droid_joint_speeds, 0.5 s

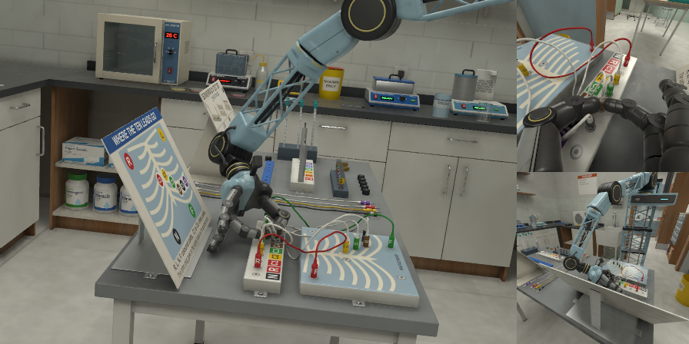R joints 29 102 0 43 -138 -89 114, 684 -138 845, -20 87 -45, 97 23 2, 3, tips 0 -16 159, 30 96 176, 0 11 162, -30 104 173. Torso joints 829. Camera 909 1137 1298, -15 -96 -24, -99 13 9

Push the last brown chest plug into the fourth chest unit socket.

[0.00, 0.00, 0.00, 0.01, 0.00, 0.00, 0.00, 0.88, 0.000, -0.042, 0.014, 0.000, 0.043, -0.031, 0.000, 0.060, 0.028, 0.000, 0.029, -0.021, 0.000]
